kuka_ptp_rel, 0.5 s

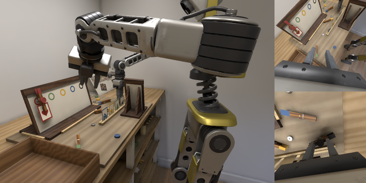R joints 75 54 -96 94 79 -73 -123, 450 -284 59, 0 0 -100, -26 -97 0, 38. L joints 84 72 -78 105 111 -65 -58, 464 244 275, 26 -56 -78, -96 -13 -23, 34. Torso joints 487. Base. Camera 273 786 406, 6 -96 -27, -100 -6 2

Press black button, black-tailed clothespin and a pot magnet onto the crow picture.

R: PTP_REL {A1 -0.67, A2 4.13, A3 -1.22, A4 9.31, A5 -12.55, A6 5.66, A7 5.34}
L: PTP_REL {A1 0.02, A2 0.04, A3 0.01, A4 0.08, A5 -0.01, A6 0.00, A7 0.04}
